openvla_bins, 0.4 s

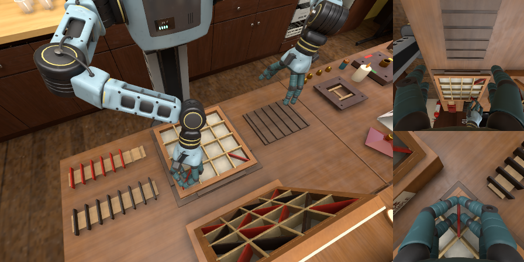R -33 151 577, -10 87 49, -94 -24 24, 0, tips 19 -7 131, 19 6 130, -19 10 131, -19 -9 131. L 277 -147 636, -26 64 73, 42 75 -51, 112, tips 19 66 131, 19 -66 131, -19 -66 131, -19 66 131. Base. Camera 622, -1 -56 -83

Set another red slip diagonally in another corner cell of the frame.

129 129 133 131 130 127 0 128 128 128 128 128 128 128 128 128 128 128 128 128 128 128 128 128 128 255 128 128 128 128 128 128 128 128 128 128 128 128 128 128 128
